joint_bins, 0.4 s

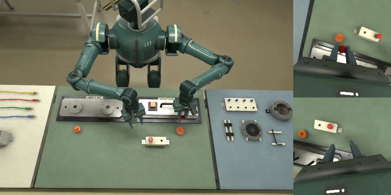R joints 95 15 -79 84 -101 88 45, 539 6 165, 33 15 -93, 41 -91 0, 46. L joints 99 55 -82 108 -98 92 59, 499 252 165, 35 4 -94, 11 -99 0, 23. Torso joints 335. Base. Camera 826 33 1099, -43 3 -90, 0 100 3

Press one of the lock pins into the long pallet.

121 91 122 74 121 108 97 107 135 185 132 170 135 141 148 0 128 128 128 128
